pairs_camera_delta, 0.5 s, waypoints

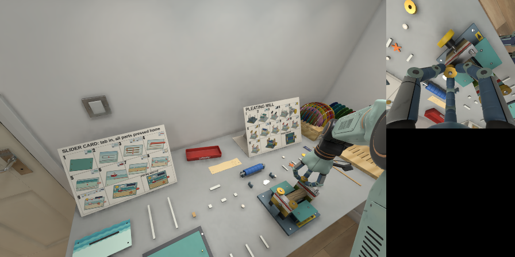R 471 213 619, 0 80 60, -78 38 -50, 22, tips 0 -20 146, 17 10 145, -16 9 145. Base. Camera 668, 0 -80 -60

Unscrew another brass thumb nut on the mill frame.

position x=+1 y=-1 z=-1 rotation rx=+0.0 ry=+21.7 rz=+16.3 grip=+10 thumb thumb_x=+0 thumb_y=-6 thumb_z=+0 index index_x=+4 index_y=+2 index_z=+0 middle middle_x=-4 middle_y=+3 middle_z=+0 | base forward=+0 left=+0 turn_left=+0.0
